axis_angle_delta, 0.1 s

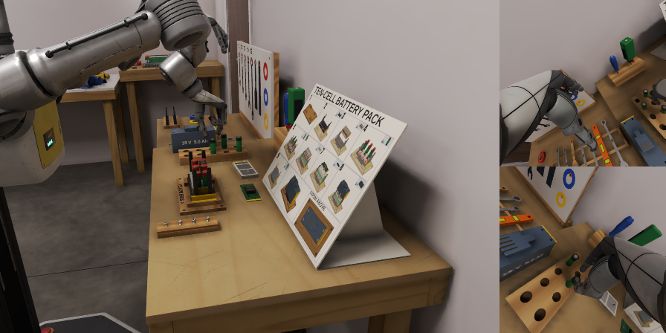R 545 175 93, 0 0 -100, 94 34 0, 13, tips 15 30 134, 16 72 136, 7 47 80, -11 43 71. L 560 368 326, 0 0 -100, -100 0 0, 104, tips 9 10 133, 25 -112 135, 6 -113 135, -11 -113 131. Base. Camera 419 -1038 448, 18 91 -36, 98 -21 -2

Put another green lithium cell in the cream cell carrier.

right position: 0.0 -0.1 -0.7; rotation: 0.71 -0.53 -0.47 0.1; gripper: 1.4; thumb: 0.0 0.1 0.0; index: 0.0 0.0 0.0; middle: 0.0 0.0 0.0; ring: 0.0 0.0 0.0
left position: 0.0 0.0 0.0; rotation: -0.11 -0.98 0.14 0.1
base: 0.0 0.0 0.0
